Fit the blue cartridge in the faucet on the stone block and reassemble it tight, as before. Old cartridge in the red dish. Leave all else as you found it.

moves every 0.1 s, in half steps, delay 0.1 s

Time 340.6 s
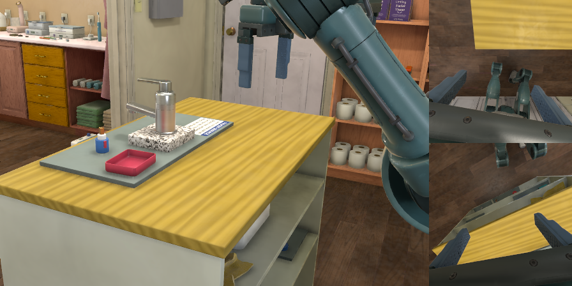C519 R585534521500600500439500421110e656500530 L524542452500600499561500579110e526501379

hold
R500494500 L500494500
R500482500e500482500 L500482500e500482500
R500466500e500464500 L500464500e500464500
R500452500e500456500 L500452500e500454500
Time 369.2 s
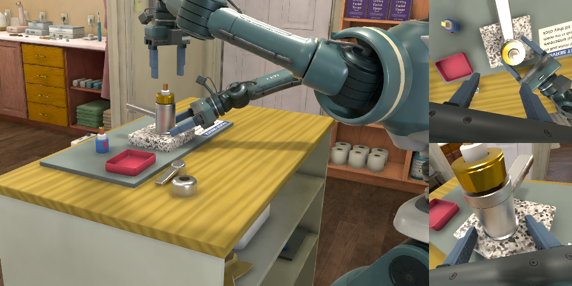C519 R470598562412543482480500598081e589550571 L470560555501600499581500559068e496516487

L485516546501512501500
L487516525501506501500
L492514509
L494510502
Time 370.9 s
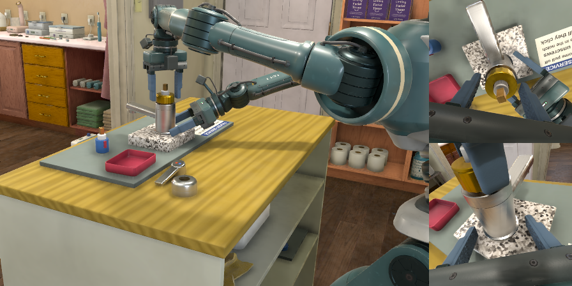C519 R470598562412543482480500598081e589550571 L468578561500600500584500554065e496525492

hold
hold
L497502500500500500460
L497502500500500500460
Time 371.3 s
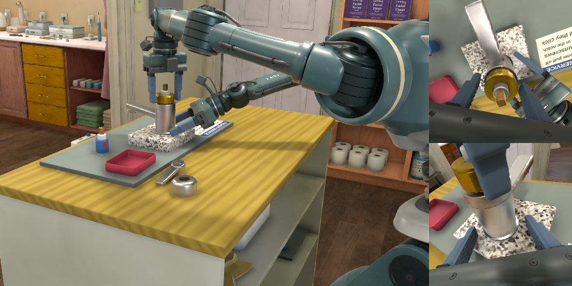C519 R470598562412543482480500598081e589550571 L468579562500600500584500554061e496525492

L497502500500500500460
L497502503499500499460
L496502501499500499490
L496502501500500500490
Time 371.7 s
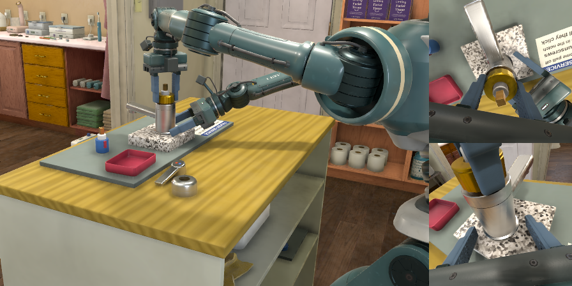C519 R470598562412543482480500598081e589550571 L469579562500600500584500554048e496525492

L496502501500500500490
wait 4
L496502501500478500504
L496502501500450500500
L496502501500418500500
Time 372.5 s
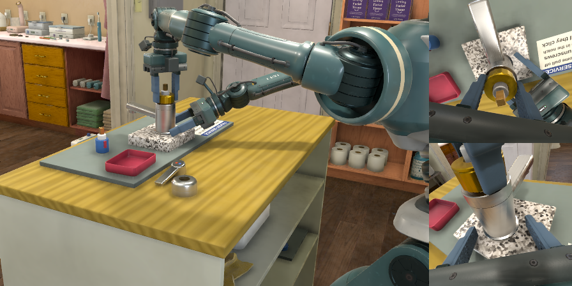C519 R470598562412543482480500598081e589550571 L469579562500600500574500567048e496525492

L496502501500394500500e503490500
L496502501500382500500
L496502501500378500500
L494502500499378499500
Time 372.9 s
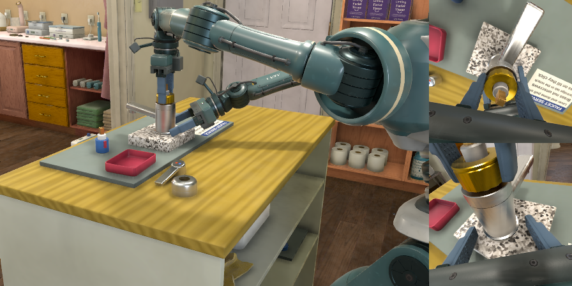C519 R470598562412543482480500598081e589550571 L469579562500600500501500600048e496523493

L494502500499378499500
L494502500500378500500e503488500
L496502498500378500500
L496502498500376497500
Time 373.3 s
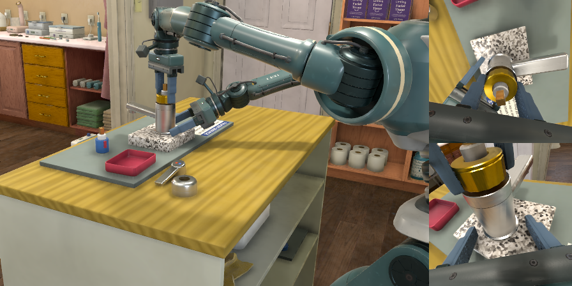C519 R470598562412543482480500598081e589550571 L469579562500600500423500563048e497521493

L496502498501376499500
L496502498499378499500
L496502498499378499500e505488503
L497502500499378499500
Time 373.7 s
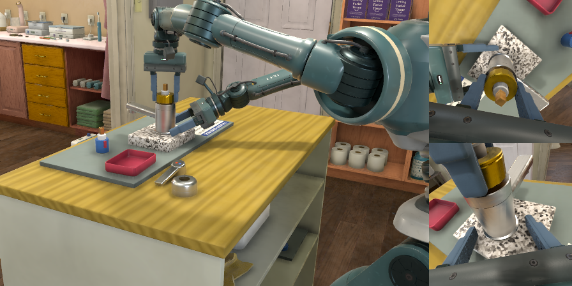C519 R470598562412543482480500598081e589550571 L468579562500600500402500479048e497520493

L499502499500378497500
L499502499500378497500
L499502499500380497500
L499502499501380499500
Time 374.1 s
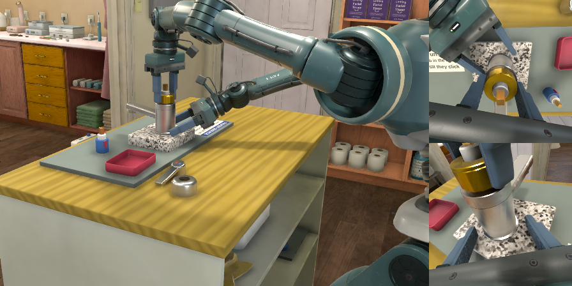C519 R470598562412543482480500598081e589550571 L468579562499600499456499410048e498518494

L500502500501380499500
L500502500501380499500
L499502501501380499500
L499502501501380499500e497504497
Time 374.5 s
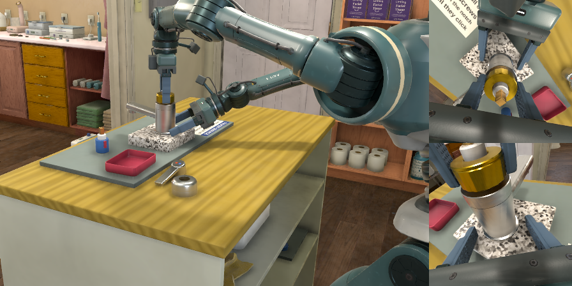C519 R470598562412543482480500598081e589550571 L468579562500600499543499410048e499517494

L499502501501380499500
L499502501501378499500
L499502501501384499500
L497498503503406500500
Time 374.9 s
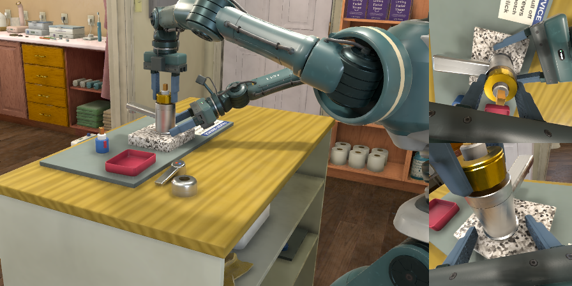C519 R470598562412543482480500598081e589550571 L468579561500600499597500475048e499517494

L497496503503434500500
L497496503500466500500
hold
hold
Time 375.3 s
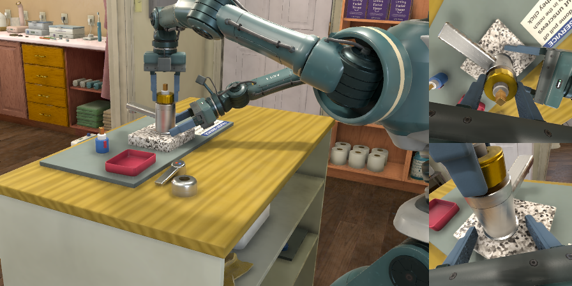C519 R470598562412543482480500598081e589550571 L468579561500600499600500506048e499516495

L499502501
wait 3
L497500503500522500510
L497496503501548501508
L497496503500580500500
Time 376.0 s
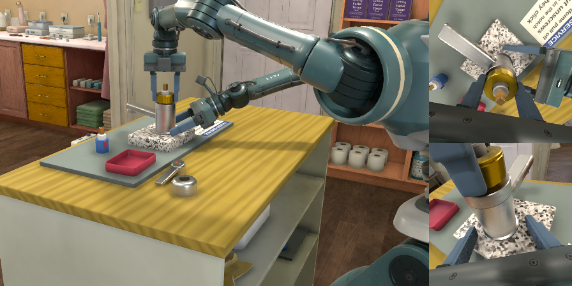C519 R470598562412543482480500598081e589550571 L468578562500600500600500495054e499516494

L497502500500606500500
L497506500500618500500
L497506500500620500500
L499506501500620500500
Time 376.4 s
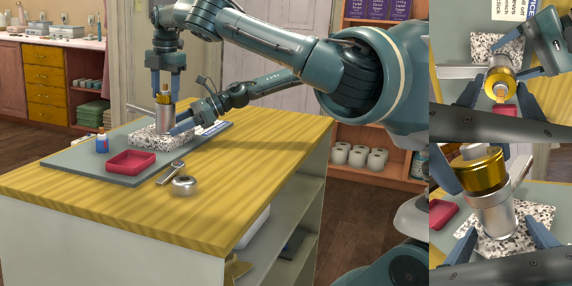C519 R470598562412543482480500598081e589550571 L468578562500600500567500426056e498518493

L496504501500620500500
L496502501500620500500
L499504501500620500500
L499504501500620500500e499504499
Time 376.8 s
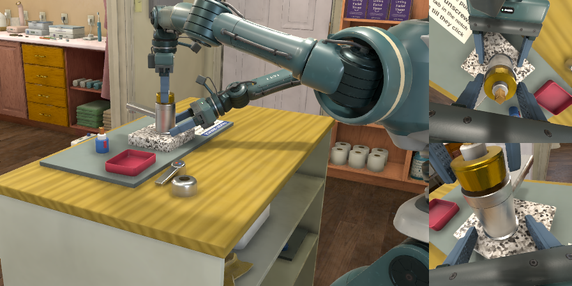C519 R470598562412543482480500598081e589550571 L468578562500600500484500401056e497521493

L497504500500620500500
L497504503500622500500
L497504503500620500500
L496504501500620500500
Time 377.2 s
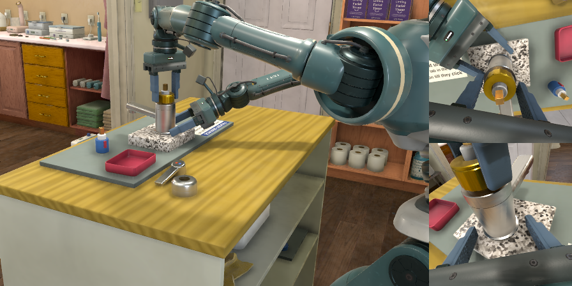C519 R470598562412543482480500598081e589550571 L468578562500600500413500451056e497522493

L497504500500620500500
L497504500500620500500
L499504501500620500500e500500497
L499504501500620500500
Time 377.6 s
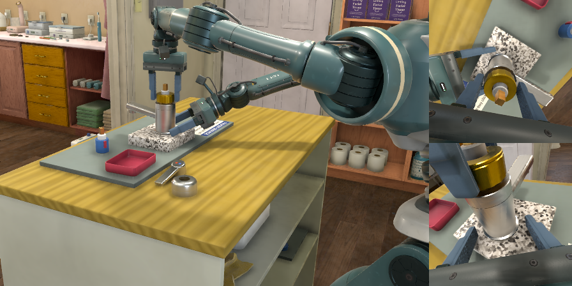C519 R470598562412543482480500598081e589550571 L468578562500600500407500537056e496524493

L499502501501620499500
L496504501500620500500
L496504501500620500500
L499504501500622500500
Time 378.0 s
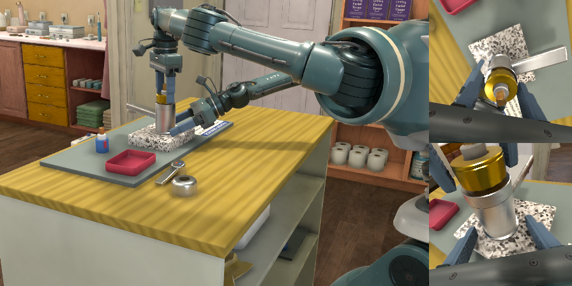C519 R470598562412543482480500598081e589550571 L468578562500600500471500596056e496525492

L497504500500620500500
L499504501500620500500
L499504501500616500500
L497504503500594500500
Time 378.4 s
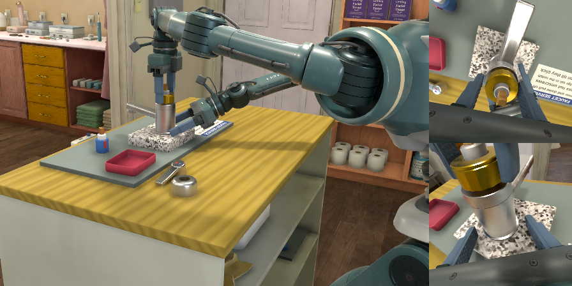C519 R470598562412543482480500598081e589550571 L468578562500600500556500583056e495527492

L496504501500562500486e501494501
L499504501499512499500
L499502501500464500500
L496502501500420500500
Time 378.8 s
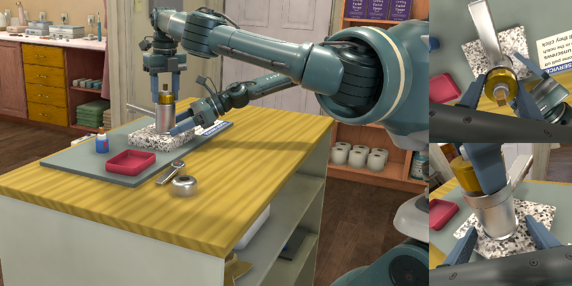C519 R470598562412543482480500598081e589550571 L469579562500600500578500562049e495526492

L496502501499392499500
L496502501499380499500
L494502500499378499500
L494502500499378499500
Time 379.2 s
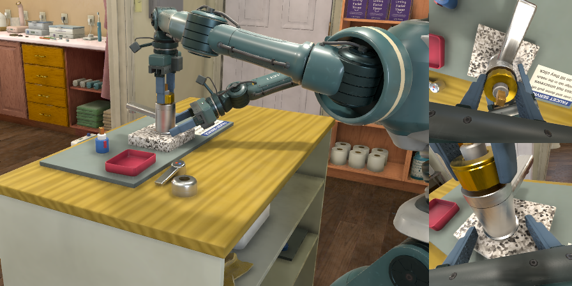C519 R470598562412543482480500598081e589550571 L469579562500600500512500599048e495525492

L496502498499378499500
L496502498499378499500
L496502498499378499500e504488502
L496502498499378499500
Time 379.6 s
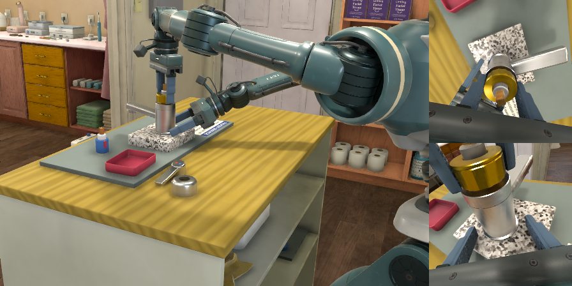C519 R470598562412543482480500598081e589550571 L469579562499600500430499571048e496524492

L496502498500378497500
L496502498500378497500
L496502498500378497500
L497502500500378497500
